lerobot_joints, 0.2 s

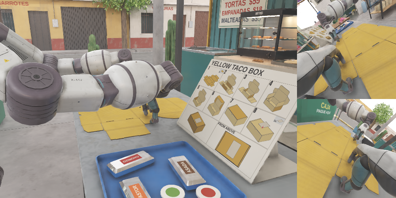R joints 74 34 -49 70 95 -75 -72, 792 -165 12, 1 11 -99, 0 99 11, 37, tips 24 17 140, 23 95 140, 8 54 93. L joints 67 25 -29 69 79 -87 -72, 791 164 13, 0 -10 -99, 0 99 -10, 38, tips 24 -17 141, 24 -96 141, 9 -54 93. Torso joints 460. Base. Camera 465 -1042 374, 33 90 -28, 94 -35 0
{"right_j1.pos": 74.4, "right_j2.pos": 33.7, "right_j3.pos": -49.0, "right_j4.pos": 69.8, "right_j5.pos": 94.5, "right_j6.pos": -74.8, "right_j7.pos": -71.8, "right_grip.pos": 31, "right_thumb_x.pos": 23.8, "right_thumb_y.pos": 17.2, "right_thumb_z.pos": 140.2, "right_index_x.pos": 23.3, "right_index_y.pos": 95.4, "right_index_z.pos": 140.4, "right_middle_x.pos": 8.1, "right_middle_y.pos": 53.9, "right_middle_z.pos": 93.1, "left_j1.pos": 67.1, "left_j2.pos": 25.1, "left_j3.pos": -29.0, "left_j4.pos": 69.4, "left_j5.pos": 78.8, "left_j6.pos": -87.0, "left_j7.pos": -72.2, "left_grip.pos": 32, "left_thumb_x.pos": 24.1, "left_thumb_y.pos": -16.6, "left_thumb_z.pos": 141.0, "left_index_x.pos": 23.5, "left_index_y.pos": -95.8, "left_index_z.pos": 140.5, "left_middle_x.pos": 8.5, "left_middle_y.pos": -54.2, "left_middle_z.pos": 92.8, "t1.pos": 459.9, "forward.pos": 0.0, "left.pos": 0.0, "turn_left.pos": 0.0}

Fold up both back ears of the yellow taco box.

{"right_j1.pos": 74.3, "right_j2.pos": 33.7, "right_j3.pos": -48.8, "right_j4.pos": 70.1, "right_j5.pos": 95.0, "right_j6.pos": -74.8, "right_j7.pos": -71.8, "right_grip.pos": 18, "right_thumb_x.pos": 23.3, "right_thumb_y.pos": 23.0, "right_thumb_z.pos": 138.2, "right_index_x.pos": 23.3, "right_index_y.pos": 95.4, "right_index_z.pos": 140.4, "right_middle_x.pos": 8.1, "right_middle_y.pos": 53.9, "right_middle_z.pos": 93.2, "left_j1.pos": 66.8, "left_j2.pos": 24.9, "left_j3.pos": -28.7, "left_j4.pos": 69.7, "left_j5.pos": 79.4, "left_j6.pos": -87.0, "left_j7.pos": -72.2, "left_grip.pos": 19, "left_thumb_x.pos": 23.3, "left_thumb_y.pos": -23.2, "left_thumb_z.pos": 138.6, "left_index_x.pos": 23.4, "left_index_y.pos": -95.2, "left_index_z.pos": 140.7, "left_middle_x.pos": 8.2, "left_middle_y.pos": -54.2, "left_middle_z.pos": 93.3, "t1.pos": 459.9, "forward.pos": 0.0, "left.pos": 0.0, "turn_left.pos": 0.0}
